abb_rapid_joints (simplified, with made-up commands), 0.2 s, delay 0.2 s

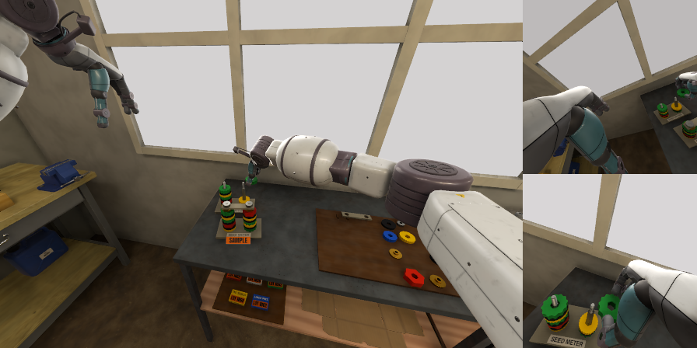R joints 102 13 -93 69 55 -56 80, 911 133 180, 4 29 -96, 99 -12 1, 30, tips 24 24 135, 25 91 136, 9 56 78. L joints 93 63 -36 102 66 -104 34, 669 461 530, 0 0 -100, -99 -17 0, 119, tips 22 14 152, 30 -130 154, 6 -130 154. Torso joints 523. Base. Camera 172 9 661, 85 9 -52, 10 -99 0
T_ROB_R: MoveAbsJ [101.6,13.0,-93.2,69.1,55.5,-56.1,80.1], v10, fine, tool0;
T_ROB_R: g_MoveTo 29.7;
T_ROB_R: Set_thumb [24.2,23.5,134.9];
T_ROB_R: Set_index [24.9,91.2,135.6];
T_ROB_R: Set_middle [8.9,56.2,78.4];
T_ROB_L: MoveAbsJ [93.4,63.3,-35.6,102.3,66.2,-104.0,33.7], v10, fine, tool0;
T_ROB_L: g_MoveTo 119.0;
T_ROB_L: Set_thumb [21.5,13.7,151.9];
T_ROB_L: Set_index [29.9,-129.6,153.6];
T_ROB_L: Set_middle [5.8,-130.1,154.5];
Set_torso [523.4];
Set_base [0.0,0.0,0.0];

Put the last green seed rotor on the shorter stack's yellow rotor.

T_ROB_R: MoveAbsJ [100.6,8.4,-92.7,64.4,54.9,-56.1,80.0], v150, fine, tool0;
T_ROB_R: g_MoveTo 14.6;
T_ROB_R: Set_thumb [24.2,34.5,131.9];
T_ROB_R: Set_index [25.9,80.7,131.6];
T_ROB_R: Set_middle [8.9,56.2,78.3];
T_ROB_L: MoveAbsJ [93.3,63.2,-35.6,102.4,66.2,-104.1,33.9], v20, fine, tool0;
Set_base [-0.1,0.0,0.0];
